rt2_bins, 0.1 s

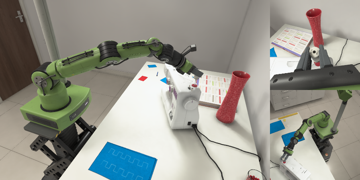R 680 331 354, 71 45 -54, 53 -85 0, 24. Camera 656 -521 788, -29 77 -56, 94 35 0

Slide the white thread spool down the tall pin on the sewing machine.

0 128 128 126 128 126 128 216
